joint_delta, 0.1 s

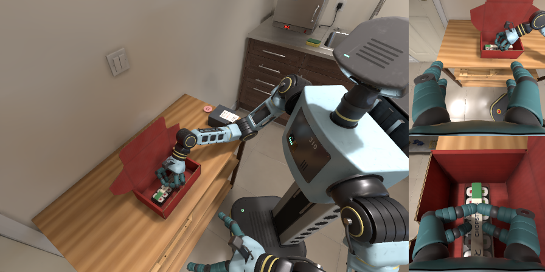R joints 25 7 -23 90 37 -71 61, 576 -23 43, 42 55 -72, 80 -60 0, 0, tips 19 -6 108, 19 7 109, -19 16 109, -19 -16 109. L joints -2 44 29 143 -103 87 -93, 418 246 266, 64 -48 -60, -60 -80 0, 112, tips 19 66 131, 19 -66 131, -19 -66 131, -19 66 131. Torso joints 672. Base. Camera 453 355 789, -5 -66 -75, -100 6 2

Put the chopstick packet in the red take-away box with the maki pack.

R500500500500499500501501t500499500i500498499m500497499r500502499 B500500500
